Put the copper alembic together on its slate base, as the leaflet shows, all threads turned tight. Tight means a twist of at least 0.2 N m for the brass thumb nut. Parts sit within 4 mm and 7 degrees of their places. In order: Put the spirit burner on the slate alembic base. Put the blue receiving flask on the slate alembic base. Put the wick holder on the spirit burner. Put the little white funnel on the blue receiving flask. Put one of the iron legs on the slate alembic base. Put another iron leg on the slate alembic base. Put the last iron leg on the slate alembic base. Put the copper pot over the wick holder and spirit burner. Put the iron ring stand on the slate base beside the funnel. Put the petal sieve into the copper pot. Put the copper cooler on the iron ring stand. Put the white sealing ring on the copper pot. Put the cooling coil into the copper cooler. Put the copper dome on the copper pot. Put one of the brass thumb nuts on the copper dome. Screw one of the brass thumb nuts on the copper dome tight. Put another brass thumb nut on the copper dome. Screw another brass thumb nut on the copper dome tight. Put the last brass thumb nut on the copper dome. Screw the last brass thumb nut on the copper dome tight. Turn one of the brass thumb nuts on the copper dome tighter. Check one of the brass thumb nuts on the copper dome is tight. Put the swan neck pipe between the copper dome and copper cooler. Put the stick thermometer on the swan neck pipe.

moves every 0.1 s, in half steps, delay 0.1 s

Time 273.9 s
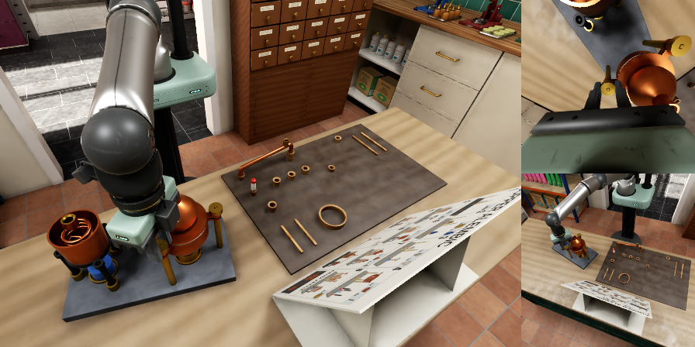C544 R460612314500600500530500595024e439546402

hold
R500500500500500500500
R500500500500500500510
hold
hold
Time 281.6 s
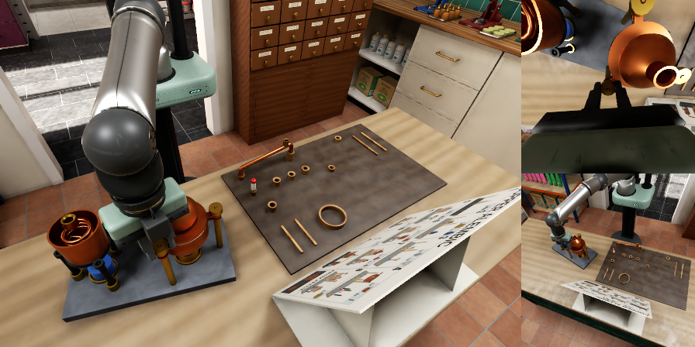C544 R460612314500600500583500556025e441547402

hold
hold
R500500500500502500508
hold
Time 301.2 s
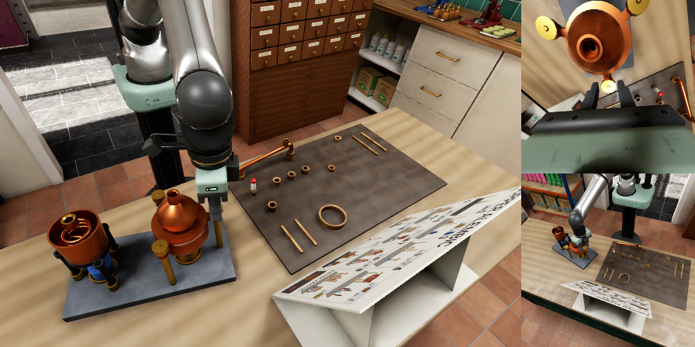C544 R481608336500600500487500599034e452526418

R494422493500492500500
R486420486500482500500
R480428479500472500500
R474454474500464500500
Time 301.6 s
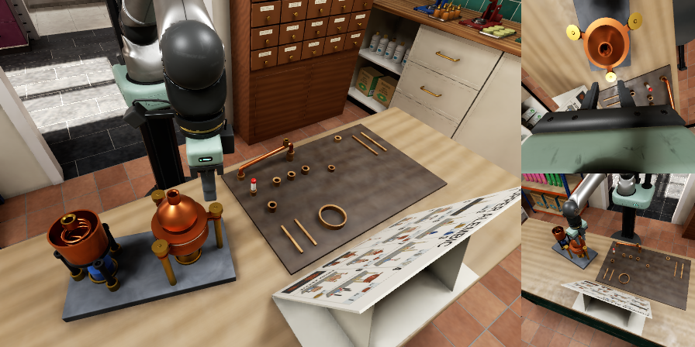C544 R478591333500600499473501596034e448523418

R468480468500456500500
R466496465502454501500
R466502465502454501500
R466504465500454500500
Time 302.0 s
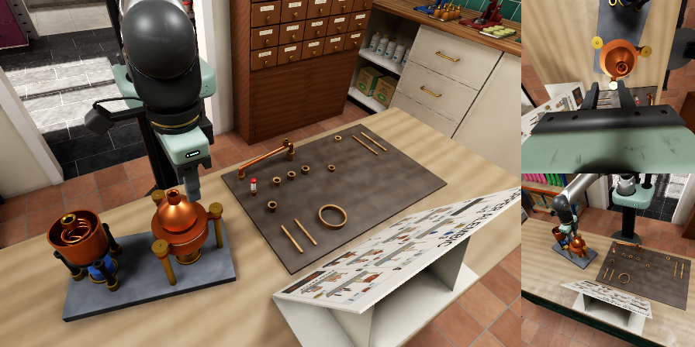C544 R471588325500600500442500581034e443529411

R466506465500454500500
R466510467500454500500
R466518467500454500500
R471542471500460500500
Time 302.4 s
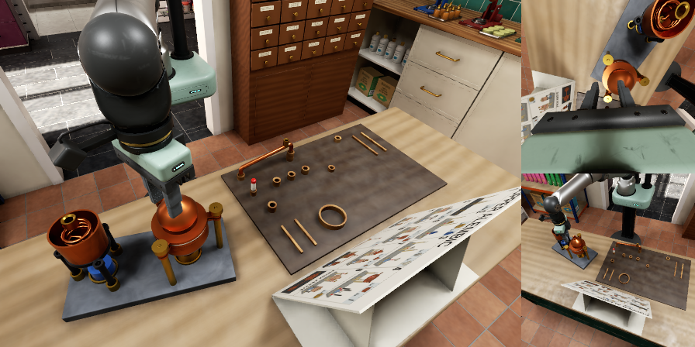C544 R463590318500600500417500556034e438538404

R479568477500470500500
R487580484500482500500
R494578493500490500500
R499562497
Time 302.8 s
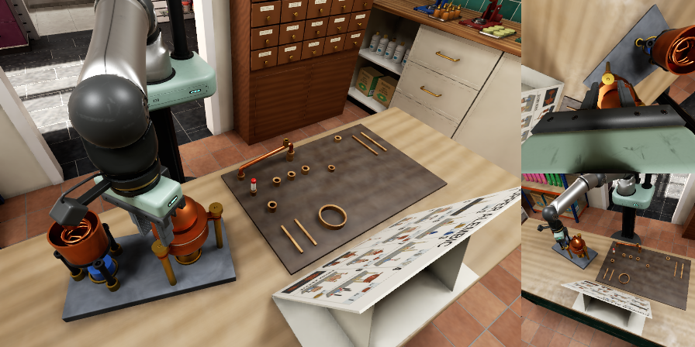C544 R460607314500600500409500541034e436544401

R501542498
R500518500
R500504500
hold
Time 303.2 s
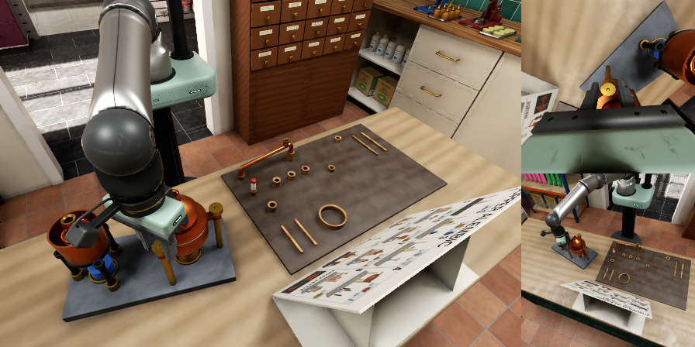C544 R460612314500600500409500541034e437545401

hold
R500500500500500500466
hold
hold
hold
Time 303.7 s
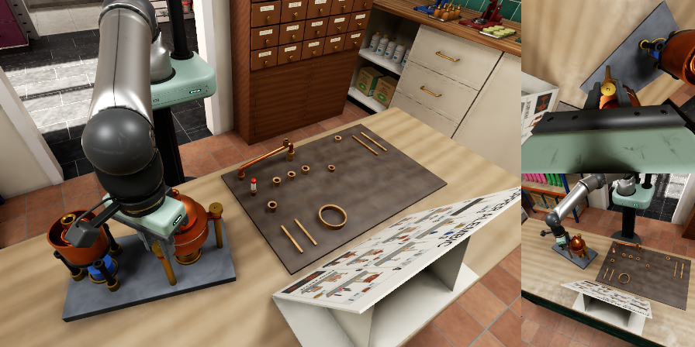C544 R460612314500600500409500541026e437545401

R500500500500504500500
R500500500500528500500
R500500500500556500500
R500500500500566500500
R500500500500564500500
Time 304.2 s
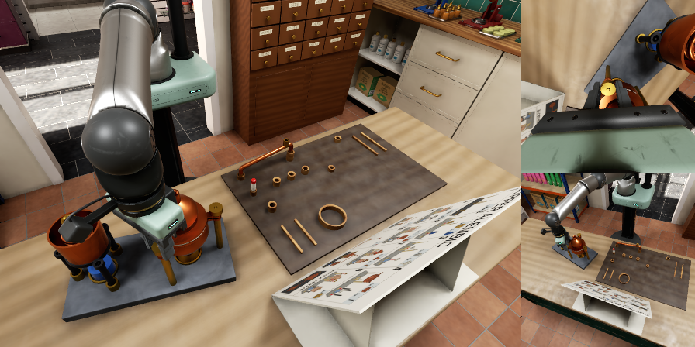C544 R460612314500600500424500565026e437546401

R500500500500538500500
R500500500500512500500
hold
hold
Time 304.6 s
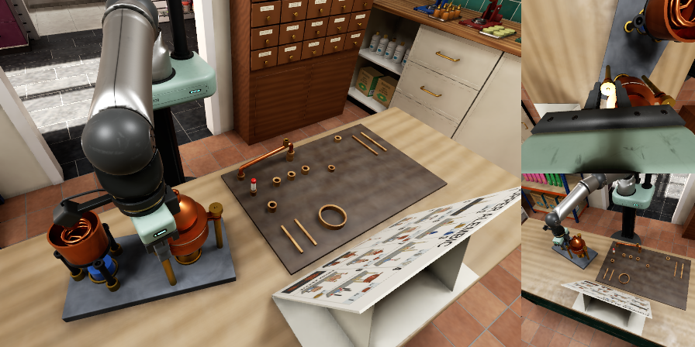C544 R460612314500600500441500581025e438546401

R500500500500534500500
R500500500500562500500
R500500500500546500500
hold
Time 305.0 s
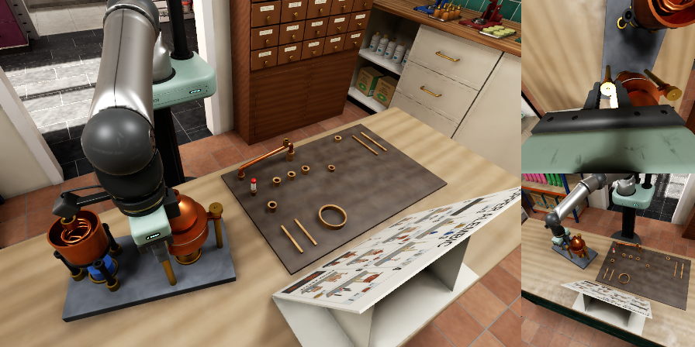C544 R460612314500600500464500593027e438546401

hold
R500500500500534500500
R500500500500562500500
R500500500500544500500
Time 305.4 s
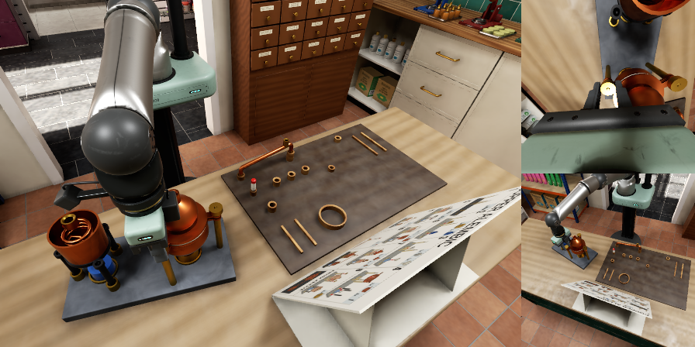C544 R460612314500600500484500599027e439546402

hold
R500500500500502500500
hold
R500500500500506500500
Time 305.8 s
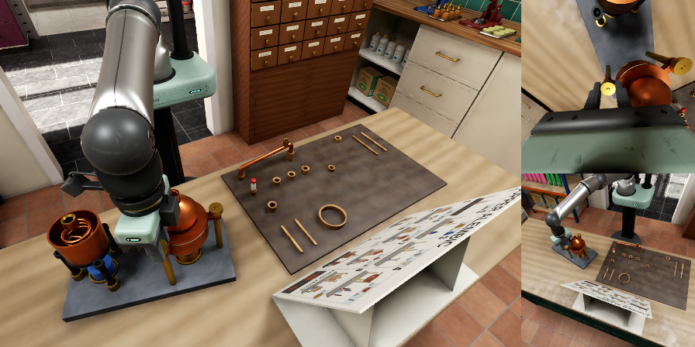C544 R460612314500600500497500600025e439546402

R500500500500534500500
R500500500500558500500
R500500500500540500500
R498500499500516500500
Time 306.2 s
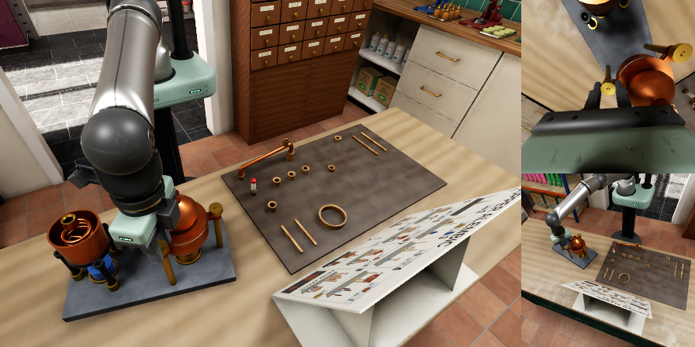C544 R460612314500600500523500597026e440546402

hold
hold
R500500500500534500500
R500500500500562500500
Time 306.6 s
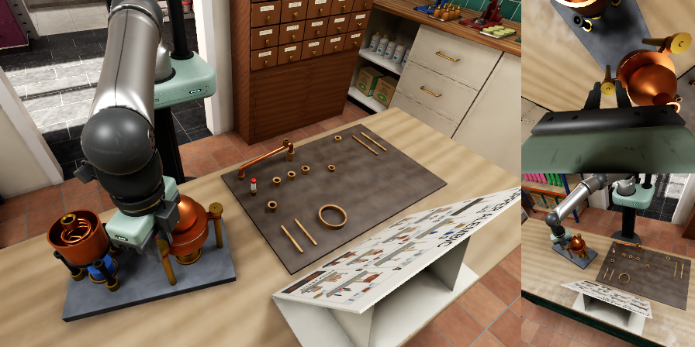C544 R460612314501600500526500597025e439546402

R500502500500546500500
hold
hold
hold
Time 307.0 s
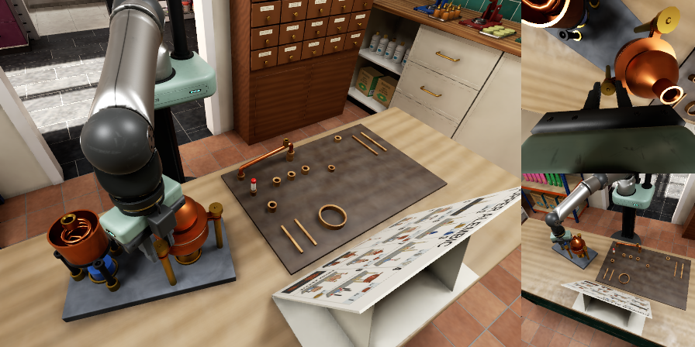C544 R460612314501600500554500584026e440546402

R500502500500500500510
R500502500500500500508
hold
hold
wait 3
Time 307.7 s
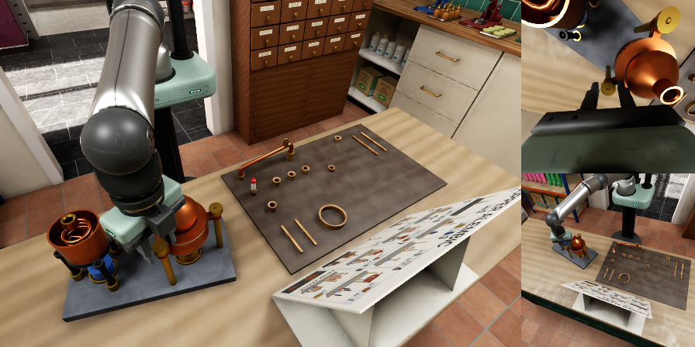C544 R460612314501600500554500584034e440546402

hold
R500500500500480500500
R500500500499442502500
R500500500499418502500
R500498500500412500500
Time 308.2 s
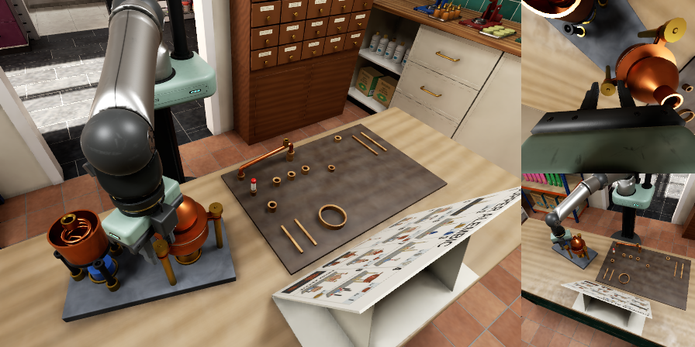C544 R460613314500600500527500596034e440546402

R498498499500410500500
R500500500500410500500
R502500501500432500500
R500500500500468500500
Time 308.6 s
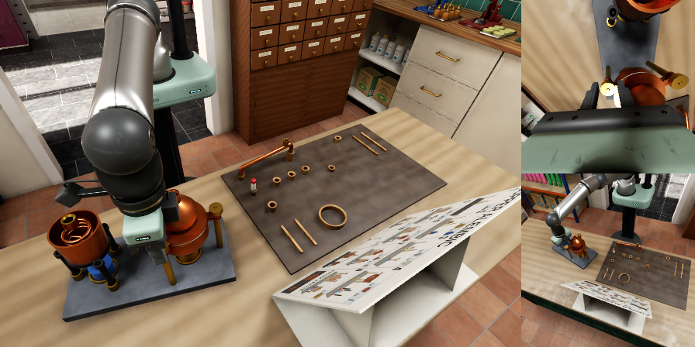C544 R460613314500600500461500592034e438545402

hold
hold
hold
R500498500500500500466
hold
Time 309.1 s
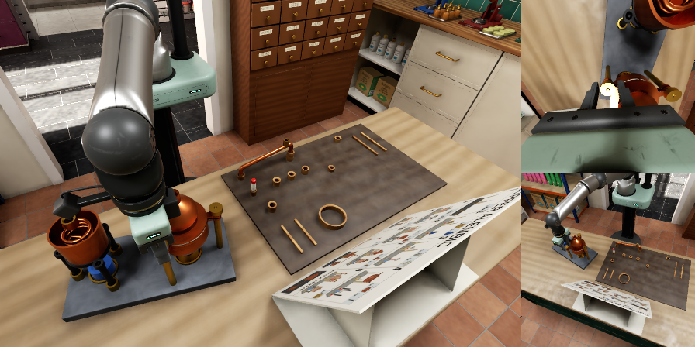C544 R460612314500600500454500589034e438545402

hold
R500500500
R500500500500524500500
R500500500500566500500
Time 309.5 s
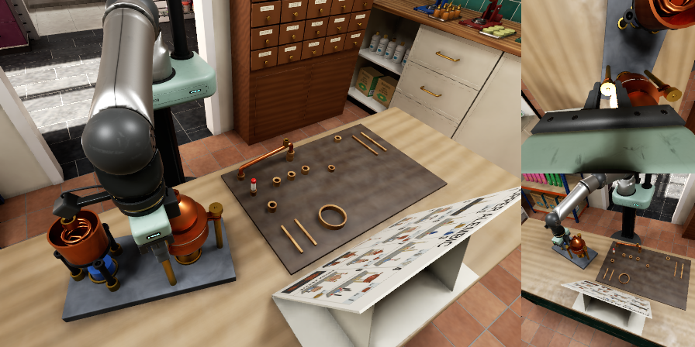C544 R460612314500600500456500590026e438545402

R500500500500572500500
R500500500500538500500
hold
hold
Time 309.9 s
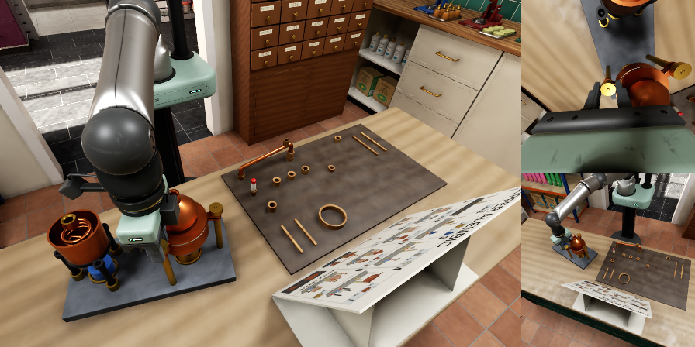C544 R460612314500600500493500600026e439546402

R502500501500500500510
R502500501500500500508
hold
hold
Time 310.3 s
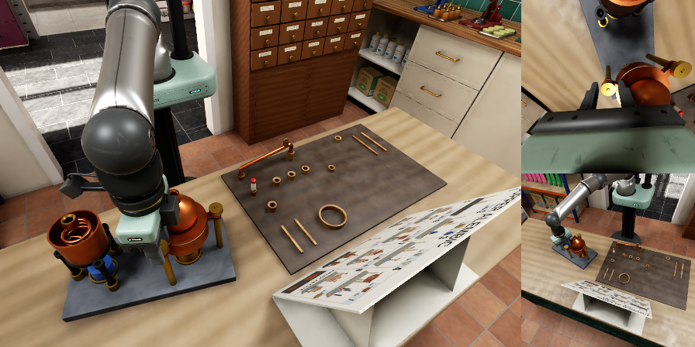C544 R460612314500600500493500600033e439545402

R500498500
R500482500
R500462500
R501440503500498500500
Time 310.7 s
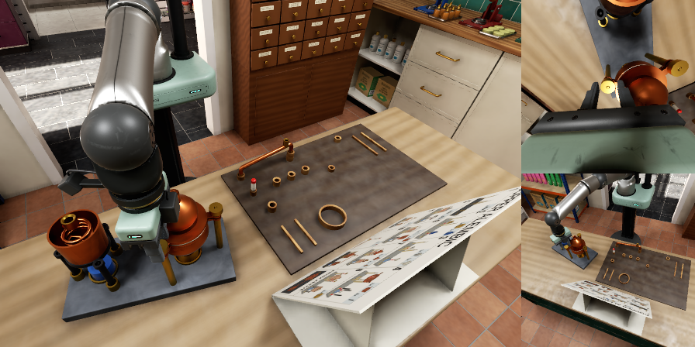C544 R460608314500600500493500600034e438545402

R503426503500494500500
R509422510500484500500
R515428517500476500500
R523448524500466500500
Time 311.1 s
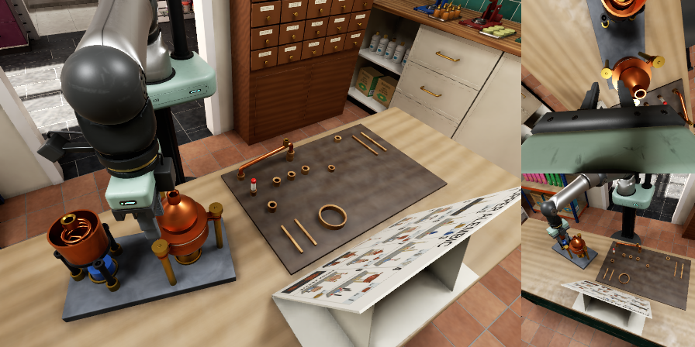C544 R462591316500600500481500598034e438540403

R528474528500460500500
R531492530500456500500
R531500531500456500500
R529502531500456500500
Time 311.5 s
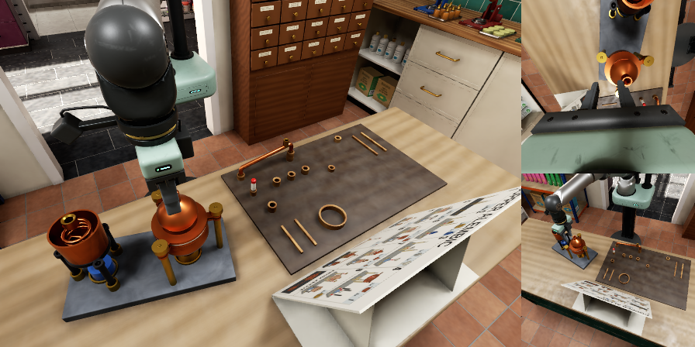C544 R468588323500600499450501587034e441530410

R529502529500456500500
R529502529500456500500
R529504531502456501500
R529512531502456501500
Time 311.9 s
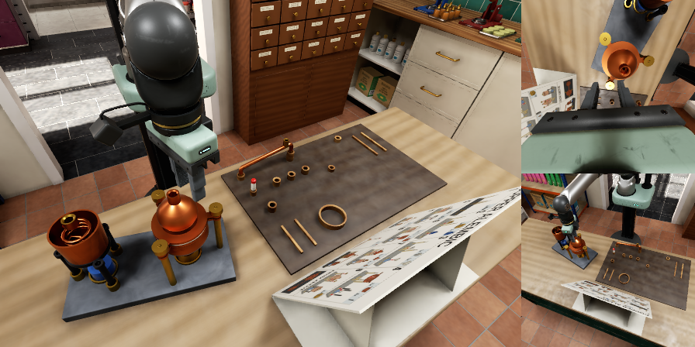C544 R475589329500600500424500565034e444524414

R529524529500458500500
R525546525500466500500
R519566518500474500500
R512578509500484500500
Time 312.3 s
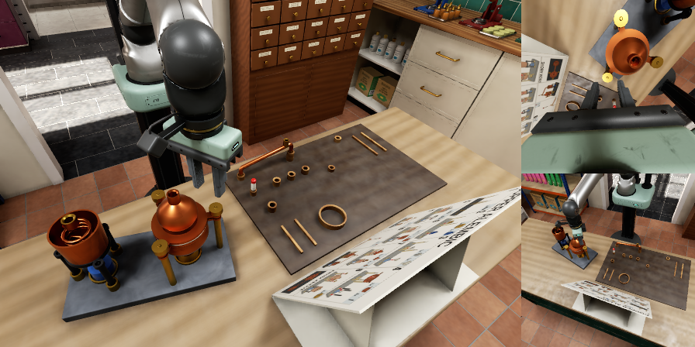C544 R480599335500600500409500542034e446523417

R504574506500492500500
R501556503
R502538501
R500518500
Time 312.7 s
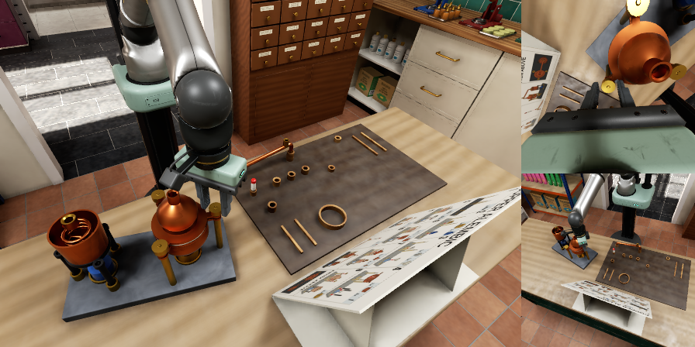C544 R481612336500600500408500538034e447526415

R500504500
hold
R500500500
R500500500500500500466
hold
